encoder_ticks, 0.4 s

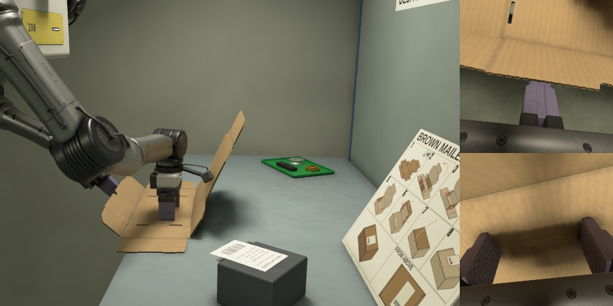R joints 33 0 -80 80 -147 86 -107, 344 101 835, 0 0 -100, 4 -100 0, 94. L joints -50 6 -15 122 -38 -33 42, 178 185 852, 70 6 -71, 9 -100 0, 0. Torso joints 509. Base. Camera 548 -1072 1253, -4 97 -22, 100 5 2
2425,2054,1136,2953,372,3027,834,94,1477,2121,1872,3434,1617,1671,2524,0,509,0,0,2048

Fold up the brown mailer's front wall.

2420,2051,1132,2931,368,3008,828,94,1590,2164,1856,3456,1716,1554,2473,0,507,0,0,2048
